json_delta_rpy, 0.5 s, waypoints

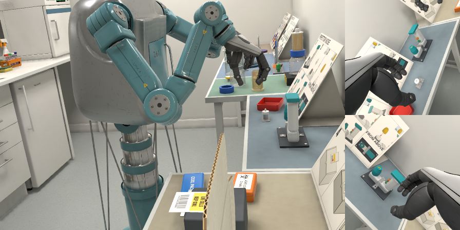R 457 -194 212, 0 0 -100, 99 17 0, 35, tips 15 22 124, 24 72 125, 6 72 125. L 405 102 205, 0 0 -100, -88 47 0, 47, tips 15 -16 124, 24 -78 125, 6 -78 125. Base. Camera 517 -1274 450, -26 92 -29, 97 24 -11

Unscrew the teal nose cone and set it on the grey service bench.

{"right": {"position": {"x": -0.8, "y": 0.7, "z": -0.3}, "rotation": {"roll": -0.3, "pitch": 0.1, "yaw": -0.8}, "thumb": {"thumb_x": 0.1, "thumb_y": -0.3, "thumb_z": 0.1}, "index": {"index_x": 0.0, "index_y": 0.2, "index_z": 0.0}, "middle": {"middle_x": 0.0, "middle_y": 0.2, "middle_z": 0.1}}, "left": {"position": {"x": -0.7, "y": 0.5, "z": 0.6}, "rotation": {"roll": 0.0, "pitch": -0.1, "yaw": 0.0}, "thumb": {"thumb_x": 0.6, "thumb_y": 0.3, "thumb_z": -0.4}, "index": {"index_x": 0.3, "index_y": -0.2, "index_z": 0.5}, "middle": {"middle_x": 0.0, "middle_y": 0.6, "middle_z": 0.1}}, "base": {"forward": 21.2, "left": -66.7, "turn_left": -8.7}}
